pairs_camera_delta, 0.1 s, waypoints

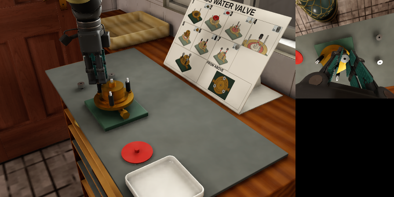R -149 -68 879, 5 84 54, -1 -54 84, 20. Camera 1405, -5 -84 -53

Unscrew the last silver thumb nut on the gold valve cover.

position x=+1 y=-1 z=-1 rotation rx=-2.3 ry=-33.7 rz=-21.2 grip=-9
